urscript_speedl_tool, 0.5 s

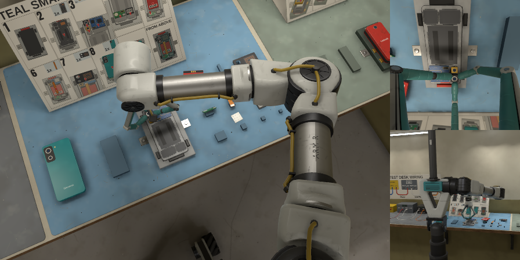R -136 994 416, 0 100 0, -99 0 11, 15, tips 0 -13 166, 13 7 167, -12 7 167. Base. Camera 993, -1 93 36, 100 1 0

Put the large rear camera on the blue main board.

speedl(in_tool([0.000, 0.000, 0.000, 0.00, 0.00, 0.00]), a=5)
rq_move(228)
set_thumb([0.000, -0.008, 0.002])
set_index([0.011, 0.005, 0.005])
set_middle([-0.011, 0.005, 0.002])
set_base([0.000, 0.000, 0.000])
